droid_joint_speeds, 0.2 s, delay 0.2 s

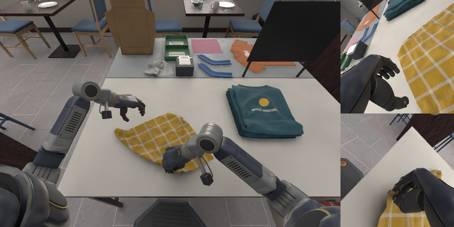R joints 43 33 -89 114 56 -84 -37, 283 4 847, 2 -8 -100, -18 98 -8, 0, tips 15 48 121, 22 59 126, 4 53 123, -12 53 122, -28 54 109. L joints 60 46 -65 95 69 -81 -38, 488 207 900, 2 -3 -100, -56 83 -4, 57, tips 15 -11 125, 21 -83 125, 4 -83 125, -12 -83 122, -28 -86 109. Torso joints 575. Base. Head 5 52. Camera 108 7 1429, 61 5 -79, 9 -100 0

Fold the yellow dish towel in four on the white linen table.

[0.00, 0.00, 0.00, 0.00, 0.00, 0.00, 0.00, 1.00, 0.000, 0.000, 0.000, 0.000, 0.000, 0.000, 0.000, 0.000, 0.000, 0.000, 0.000, 0.000, 0.000, 0.000, 0.000, -0.15, -0.19, -0.12, -0.20, -0.22, 0.25, -0.06, 0.40, 0.000, 0.000, 0.000, 0.000, 0.000, 0.000, 0.000, 0.000, 0.000, 0.000, 0.000, 0.000, 0.000, 0.000, 0.000, 0.000, 0.000, 0.000, 0.00, 0.00, 0.00]
